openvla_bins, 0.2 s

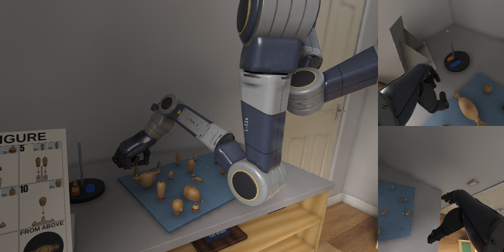R 322 -149 822, -4 97 22, -19 -22 96, 96, tips 15 -12 123, 21 106 124, 4 106 125, -13 107 122, -28 104 102. L -182 133 655, -13 89 43, 91 -5 40, 17, tips 17 -25 106, 17 -69 108, 7 -44 74, -10 -40 66, -21 -39 59. Base. Camera 394, 4 -97 -22

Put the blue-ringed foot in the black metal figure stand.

128 128 128 128 128 128 255 128 128 128 128 128 128 128 128 128 128 128 128 128 128 128 161 127 134 132 102 124 43 128 128 128 128 128 128 128 128 128 128 128 128 128 128 128 128 128 128
